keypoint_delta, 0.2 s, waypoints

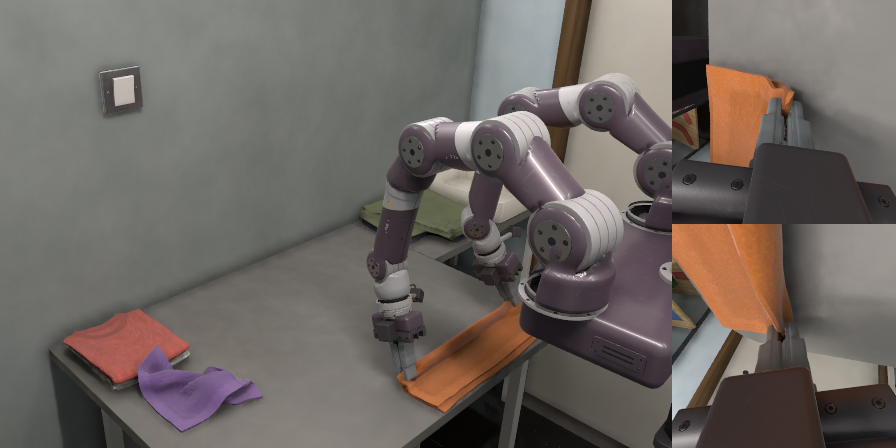R 431 851 1404, 48 88 1, -67 36 65, 5. L 160 857 1129, 20 93 -29, -67 35 65, 7. Base. Camera 1667, 1 43 90, 100 -2 0

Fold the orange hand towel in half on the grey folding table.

R500501501497502503504499496 L500502500496501504502498498 B499501500
